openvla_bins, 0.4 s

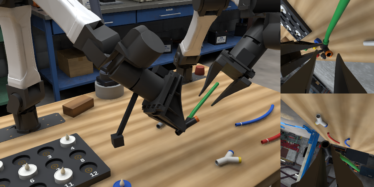R 87 75 622, 80 49 36, -44 7 89, 13. L 158 9 654, -63 78 4, 77 63 -12, 33. Camera 421, 0 -91 -42

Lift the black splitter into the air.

129 127 127 125 130 125 10 128 129 127 128 127 128 113
